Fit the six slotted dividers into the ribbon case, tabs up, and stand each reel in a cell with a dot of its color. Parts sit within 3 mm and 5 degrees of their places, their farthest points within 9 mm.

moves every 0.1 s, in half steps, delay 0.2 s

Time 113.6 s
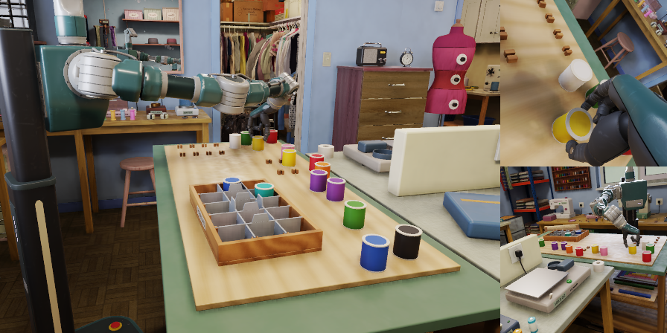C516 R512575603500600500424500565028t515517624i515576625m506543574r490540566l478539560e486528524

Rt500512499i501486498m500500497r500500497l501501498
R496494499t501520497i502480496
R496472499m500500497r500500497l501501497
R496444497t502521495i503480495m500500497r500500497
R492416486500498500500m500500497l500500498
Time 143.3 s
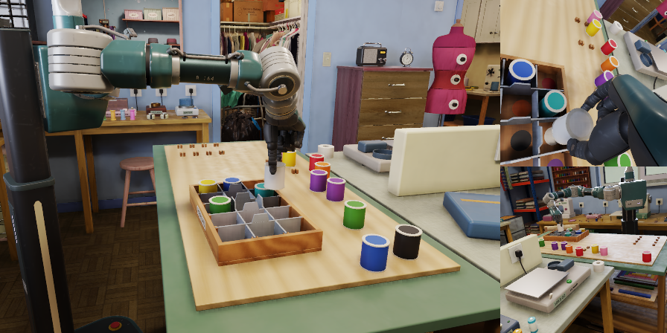C516 R515557446500600500527500596026t515519624i515573625m507545563r490543556l478542551e432504409

hold
R498504502
R494524501
R492546499500500498500t502519496i502482496
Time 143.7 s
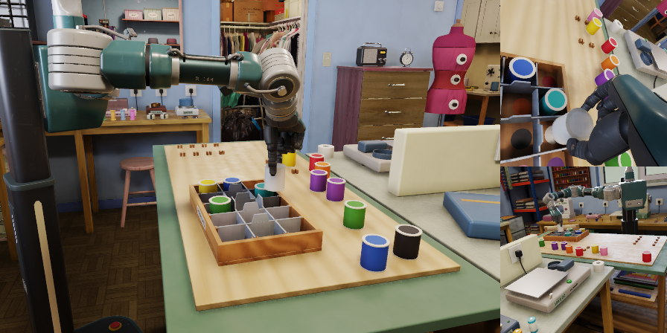C516 R515557446500600500527500596025t515519624i515574625m507545563r490543556l478542551e432504409

R494560499
R496560501
R497548504t501518496
R500532502
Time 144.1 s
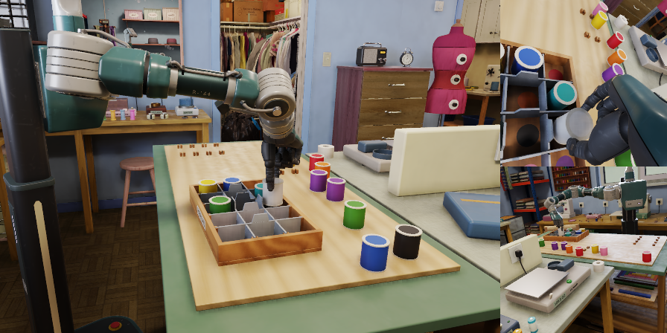C516 R514567445501600500527500596025t516519624i515573625m507545563r490543556l478542551e431505409

R500518502
R498508502
R498502502
hold
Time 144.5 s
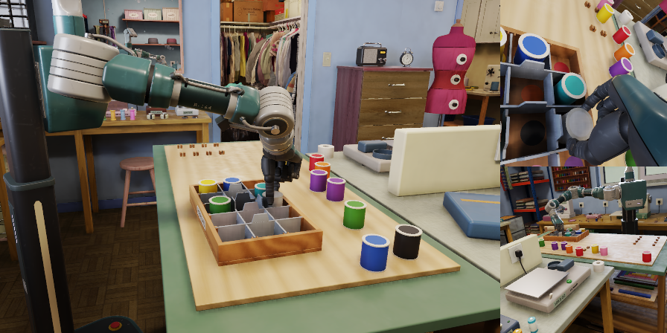C516 R514573445501600500527500596025t516519624i515573625m507545563r490543556l478542551e432506409

hold
hold
hold
R499500504
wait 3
R500498502t500510499i501491499
Rt500499500i500499500
Ri500501500
R498498502t500499500i500501500
Rt500499500i500502500
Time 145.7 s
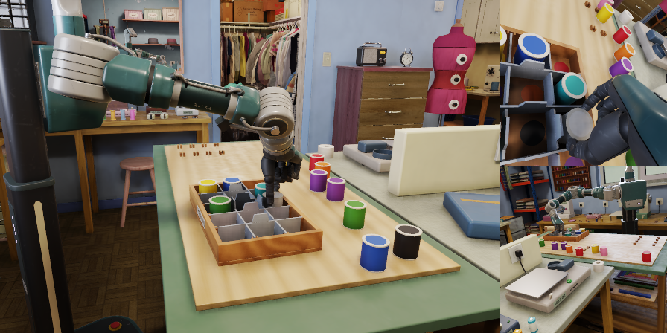C516 R514573445501600500527500596027t516518624i515574626m507545563r490543556l478542551e433507409

Rt500498500i500502500
Rt500492500i500508500m500499504r500498504l500499503
R499488504t500493500i500508500m500499506r500499504
R501464504m500500506r500498507l501498506
R516450515500502500500m500500506l500499504
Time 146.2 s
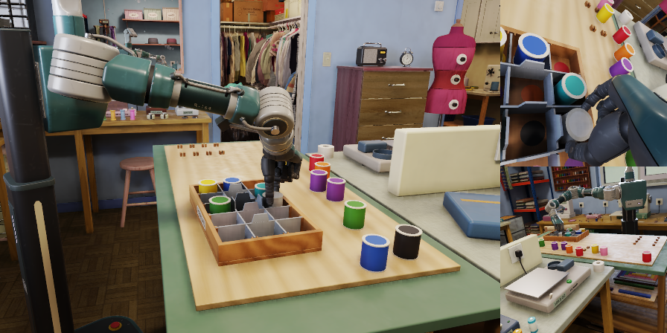C516 R514573445501600500527500596033t516514625i515579626m507544564r490542557l478541551e432507409

R543450536m500500505r500500503l500500503
R568464554500504500500m500500504r500500502l500500502
R580480563500504502500t499500500r500500502
R584490563498506502500
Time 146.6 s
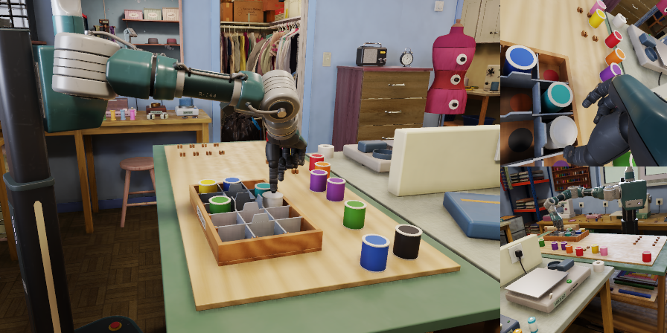C516 R518565448501600500528500596040t516509624i515584626m507544572r490541563l478540557e435506410

R582496565r500500502l501500501
R580498565500504498500
R580500563500504498500
R577504560500506498500
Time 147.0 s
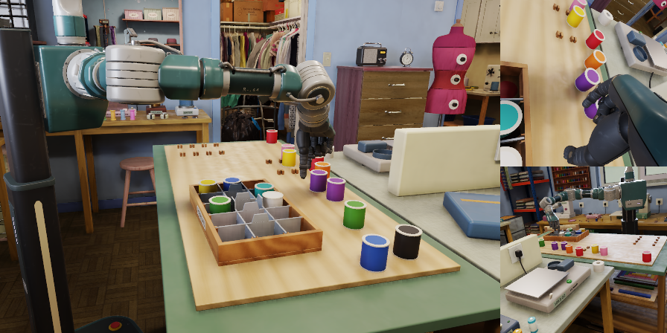C516 R536562461499600499531501595041t515509624i515584626m507544574r490541565l478540558e453510418

R568508554
R552510541
R532512528498502498500
R516510515
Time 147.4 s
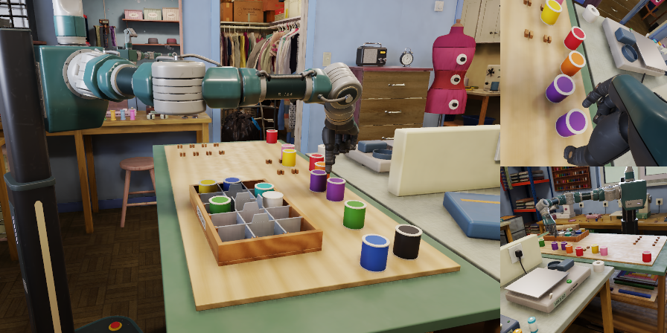C516 R552563473500600500534500594041t515509624i515584626m507544574r490541566l479540559e468515430

R503504505500502500500
hold
hold
hold
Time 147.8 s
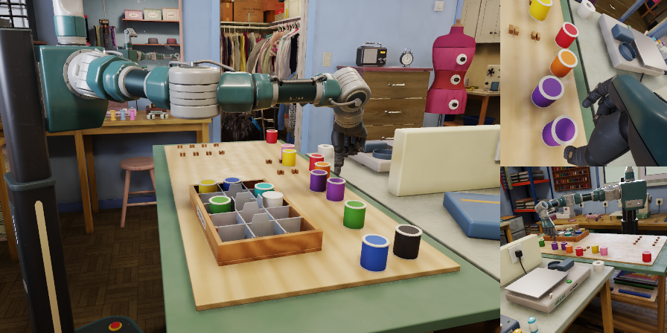C516 R558566477500600500535500594041t515509624i515584626m507544574r490541566l479540559e473517435

hold
hold
R496496499
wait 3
R492510499
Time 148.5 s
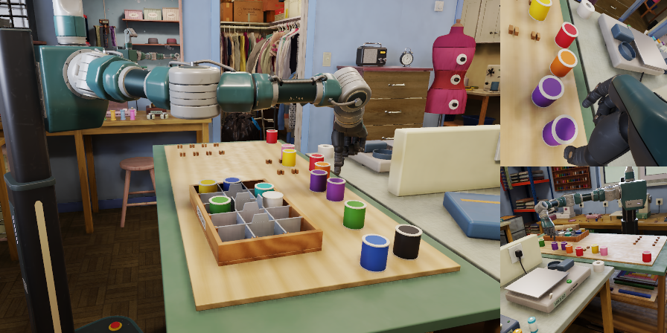C516 R558565477499600500536500593041t515509624i515584626m507544574r490541566l479540559e473517435

R490520496
R490522496
R494520499
R494526501
R496530501
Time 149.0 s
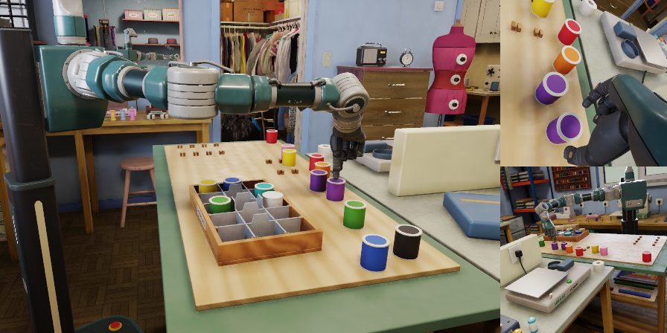C516 R557569476500600500536500593041t515509624i515584626m507544574r490541566l479540559e472517434

R496522501
R496512499
hold
hold
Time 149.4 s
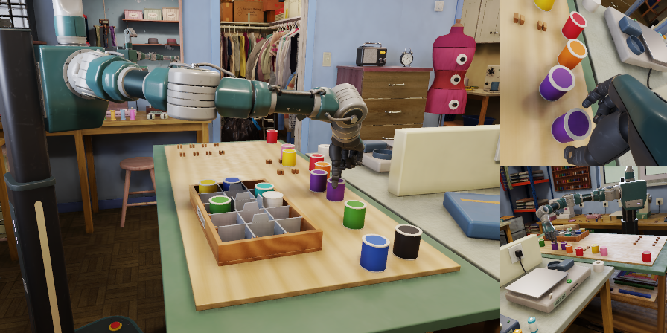C516 R556574476499600500535500594041t515509624i515584626m507544574r490541566l479540559e472518434

R498498502
hold
Rt500502500i500498500
Rt500508500i500493500
R496500501t500511500i500489500
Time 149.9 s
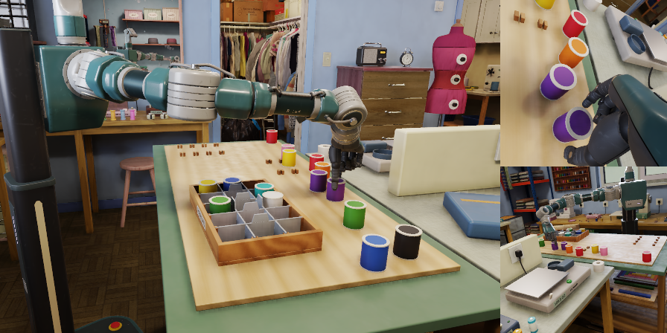C516 R557575476500600500535500593041t515509624i515584626m507544574r490541566l479540559e472518434

Rt500510500i500490500
Rt500504499i500495499r500500499
Rt501510498i501489498m500500498r500500497l500500498
Rt502518496i502482495m500500497
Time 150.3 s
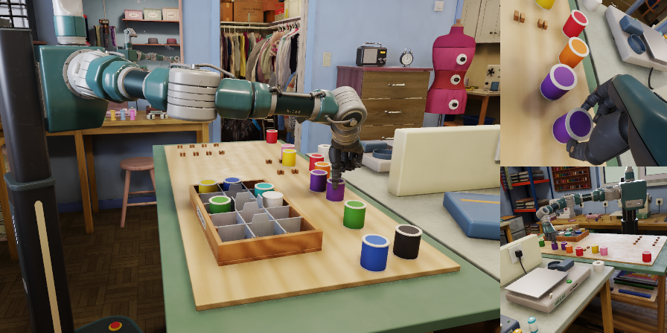C516 R556575476500600500535500593027t515518625i515575626m507544574r490541566l479540559e472518434

Rt501519496i502482496m500500497r500500497l500500497
R496494499t501520496i502480495m500500497r500500497
R496472499m500500497r500500497l501501498
R496444499m500500497r500500497l501501498
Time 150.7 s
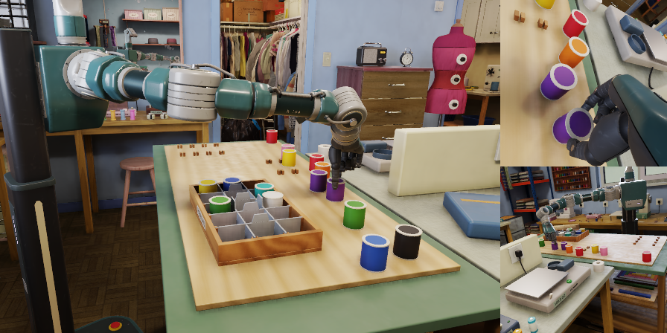C516 R556575476500600500535500593025t515519624i515573625m507544571r490541563l479540557e472518434

R489418492500502498500i503481496m500500497r500500497l500501498
R477410478
R458424452500504500500m500500497r500501497l500500498
R443448433500506500500
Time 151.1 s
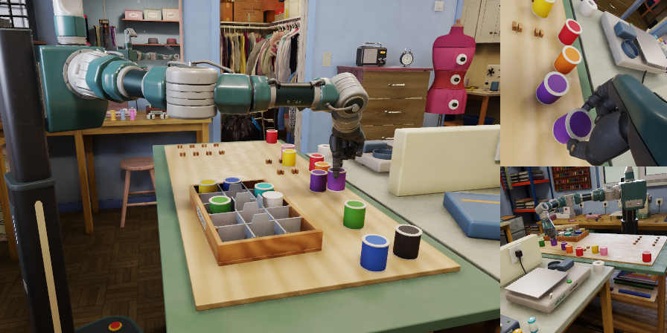C516 R556566476500600500536500593025t515519624i515573625m507544567r490541560l479541554e471517433

R433472419500508500500
R429486417500506500500m500501498r499501499l500501499e428484445
R429494417500506502500e427488453
R429496419502506502500
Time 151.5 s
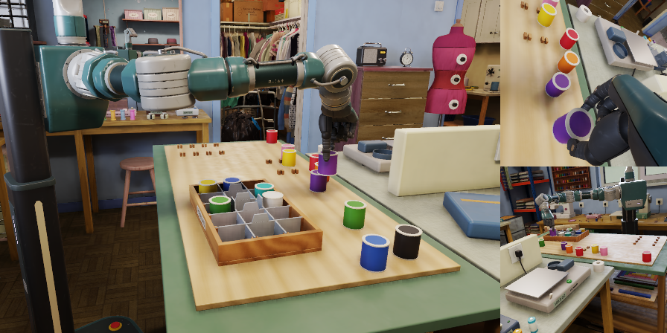C516 R546554463501600500540500592025t515519624i515573625m507544564r491541557l479541552e459511423

R429500419500506502500
R431502419500504500500
R438504426500504500500
R446508438500504500500
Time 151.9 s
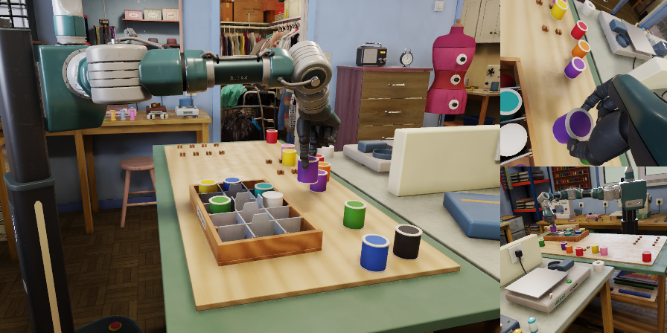C516 R531554446500600500544500590025t515519624i515573625m507545563r490542556l478542551e443508413

R463512457500504500500
R476514476
R490510490
hold
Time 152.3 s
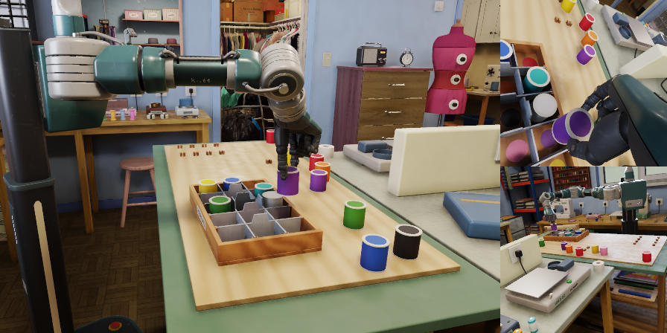C516 R520555432501600500546500589025t515519624i515573625m507545563r490542556l478542551e430507409

hold
hold
hold
hold
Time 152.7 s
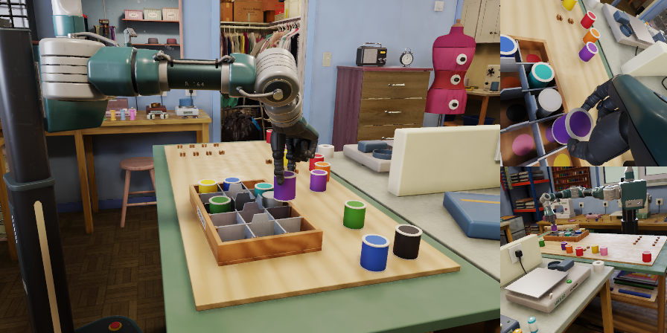C516 R519557431500600500547500589025t515519624i515573625m507545563r490542556l478542551e429507408

hold
R499500504
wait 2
R500498502
hold
R498512502
R495538503
R497558504
R500564502
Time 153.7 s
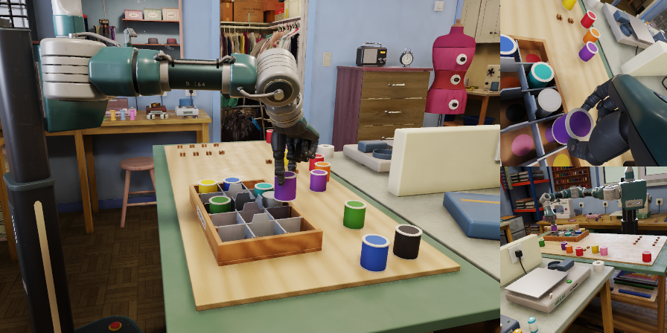C516 R519558431500600500547500589025t515519624i515573625m507545563r490542556l478542551e429507408

R500554502
R498538502
R498524502
R498512502
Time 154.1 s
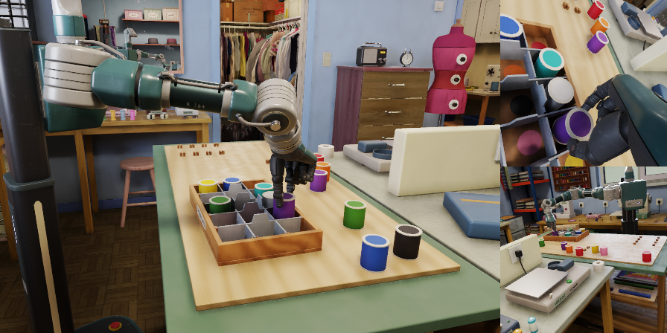C516 R519570431500600500547500589026t515519624i515573625m507545563r490542556l478542551e430509408

R500506502
hold
hold
Rt503520496r500501499
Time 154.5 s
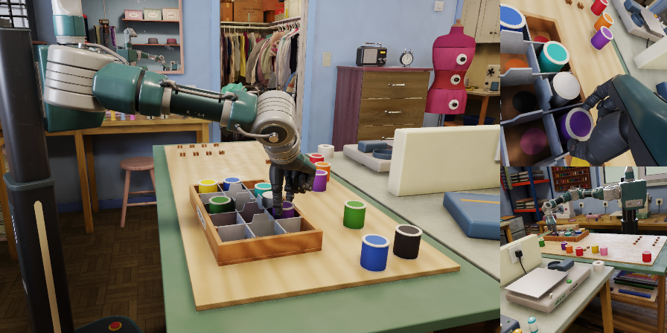C516 R519574431500600500547500589025t515519624i515573625m507545563r490542556l478542551e431510409

hold
Rt501510498i501490498
R497498504t499500500i500499500r500499500
Rt499499500i500501500
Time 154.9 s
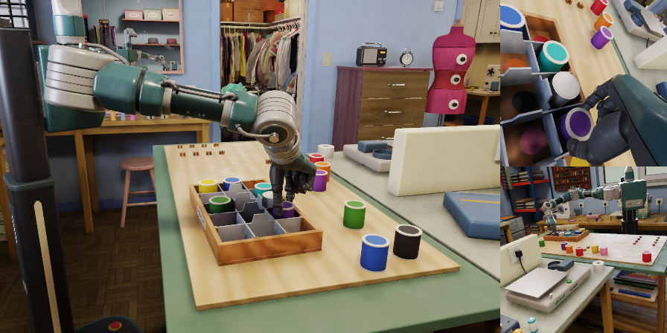C516 R519574431500600500547500589026t515519624i515573625m507545563r490543556l478542551e431510409

Rt500499500i500502500
Rt500498500i500502500
Rt500498500i500502500
Rt500492500i500508500m500499504r500499502l500498502
R500496502t501493500m500499506r500499506l501498503
R500478502m500500506r500499505l501498504
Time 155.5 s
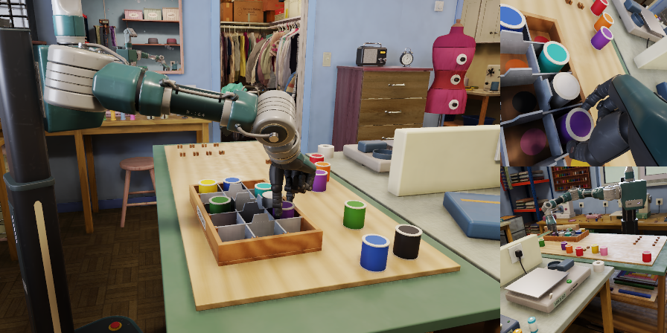C516 R519574431500600500546500589030t514516624i515577625m507545563r490542556l478542551e431510409

R504456503t500499500m500500506l501499505
R527448507500502502500m500499505r500500502
R561452513500504502500m500499504r500500502l500500503
R586466519r500500502
